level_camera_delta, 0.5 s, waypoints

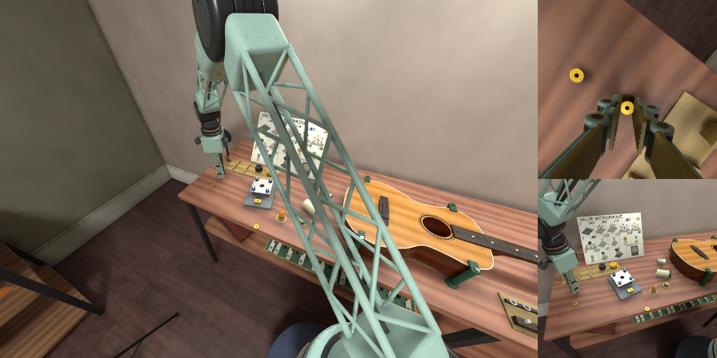R -256 623 743, 0 100 0, -4 0 100, 18. Base. Head -5 42. Camera 653, 0 67 74, 100 0 0

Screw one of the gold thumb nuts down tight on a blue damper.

R563449473500437500482 B500500500
